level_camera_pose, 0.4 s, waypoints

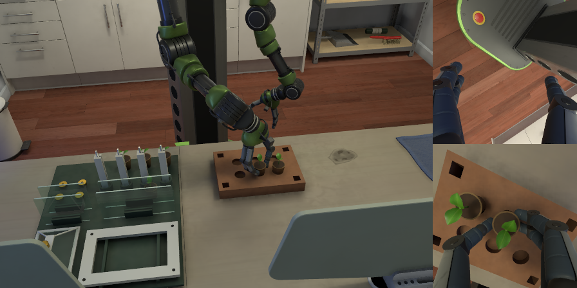R 112 827 906, 15 97 -20, -80 0 -59, 29, tips 0 -23 145, 12 23 146, -12 23 146. L 179 1078 1525, -31 94 14, -86 -34 38, 126, tips 0 75 145, 12 -74 147, -12 -74 147. Base. Camera 1640, -2 63 78, 100 3 0
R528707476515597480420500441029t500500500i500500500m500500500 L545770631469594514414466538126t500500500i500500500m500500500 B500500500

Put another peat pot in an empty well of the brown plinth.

R528708476515597480420500441034t500497500i500503500m500503500
